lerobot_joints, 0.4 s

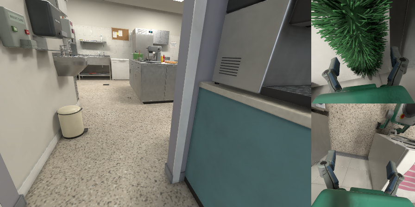R joints 162 -15 -39 122 28 -57 -51, 352 -431 983, 0 0 -100, 0 100 0, 116. L joints 121 21 31 62 -42 -58 10, 695 329 879, 20 -3 -98, 12 99 0, 116. Torso joints 180. Base. Camera -1717 4615 1046, -30 -89 -34, -95 30 5
{"right_j1.pos": 162.4, "right_j2.pos": -15.5, "right_j3.pos": -38.6, "right_j4.pos": 121.8, "right_j5.pos": 27.9, "right_j6.pos": -56.6, "right_j7.pos": -51.4, "right_grip.pos": 100, "left_j1.pos": 121.1, "left_j2.pos": 21.3, "left_j3.pos": 31.3, "left_j4.pos": 62.4, "left_j5.pos": -42.2, "left_j6.pos": -58.2, "left_j7.pos": 10.0, "left_grip.pos": 100, "t1.pos": 179.7, "forward.pos": 0.0, "left.pos": 0.0, "turn_left.pos": 0.0}

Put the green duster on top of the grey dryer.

{"right_j1.pos": 162.4, "right_j2.pos": -15.5, "right_j3.pos": -38.6, "right_j4.pos": 121.8, "right_j5.pos": 27.9, "right_j6.pos": -56.6, "right_j7.pos": -51.4, "right_grip.pos": 100, "left_j1.pos": 121.3, "left_j2.pos": 21.3, "left_j3.pos": 31.2, "left_j4.pos": 62.9, "left_j5.pos": -42.3, "left_j6.pos": -57.8, "left_j7.pos": 10.3, "left_grip.pos": 77, "t1.pos": 179.7, "forward.pos": -0.1, "left.pos": -0.1, "turn_left.pos": 0.0}
